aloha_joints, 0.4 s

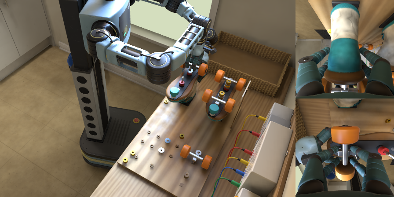R joints 91 27 -84 97 -88 96 -1, 461 -64 244, -1 0 -100, -33 -94 0, 26, tips 19 -21 131, 19 21 131, -19 21 131, -19 -21 131. L joints 67 26 -82 76 -55 61 12, 466 -51 155, -28 -77 -57, 94 -34 0, 66, tips 19 41 131, 19 -41 131, -19 -42 131, -19 42 131. Torso joints 719. Base. Camera 418 -1084 1118, -11 65 -75, 98 19 2
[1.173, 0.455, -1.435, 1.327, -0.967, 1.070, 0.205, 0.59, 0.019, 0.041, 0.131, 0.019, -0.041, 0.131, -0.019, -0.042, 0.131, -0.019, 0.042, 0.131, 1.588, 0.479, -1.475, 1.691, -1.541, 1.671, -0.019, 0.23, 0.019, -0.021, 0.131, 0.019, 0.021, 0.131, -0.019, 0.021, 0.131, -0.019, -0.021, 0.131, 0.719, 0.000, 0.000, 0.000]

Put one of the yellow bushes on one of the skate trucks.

[1.173, 0.454, -1.435, 1.327, -0.968, 1.069, 0.206, 0.46, 0.019, 0.013, 0.125, 0.020, 0.002, 0.118, -0.018, 0.001, 0.118, -0.018, -0.001, 0.119, 1.668, 0.641, -1.398, 1.692, -1.460, 1.788, -0.162, 0.23, 0.019, -0.021, 0.131, 0.019, 0.021, 0.131, -0.019, 0.021, 0.132, -0.019, -0.021, 0.131, 0.719, 0.000, 0.000, 0.000]
